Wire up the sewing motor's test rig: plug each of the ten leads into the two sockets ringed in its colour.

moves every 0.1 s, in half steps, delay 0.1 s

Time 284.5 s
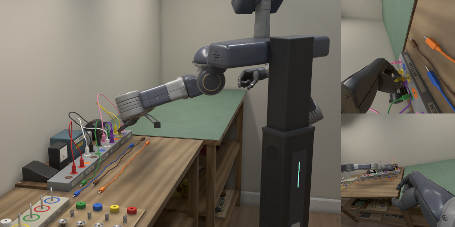C514 R583612834458556429410483540014t515526624i515567626m506544574r490541566l479539560e653638808 L442654807427567513484502401000t516463624i516441626m507454563r490457555l478458551e461601700

L496510494488498470500t503475489i502526488l501500500
L498514490492498480500t504471486i503531484r500500499
L500518488t505467483i504535481
L500522484t507463479i507538477
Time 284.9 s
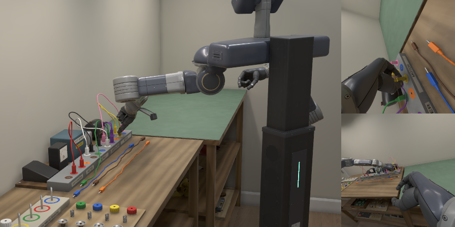C514 R583612834458556429410483540014t515526624i515567626m506544574r490541566l479539560e653638807 L441656807442581507484497401000t515462624i517442626m507454563r490457556l478458551e458589704

L498526482t509459476i510541474
L498530482t510457472i511545468
L498528480t510460474i512548467
L498526482t509461474i511548469
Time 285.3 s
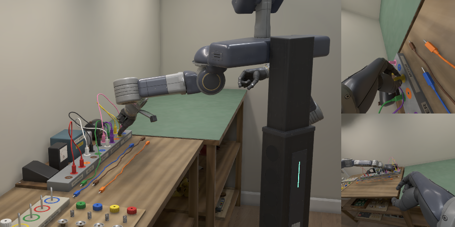C514 R583612834458556429410483540014t515526624i515567626m506544574r490541566l479539560e653638807 L442658806442581508484498401000t513457622i515438626m507454563r490457556l478458551e459591702

hold
hold
hold
hold
hold
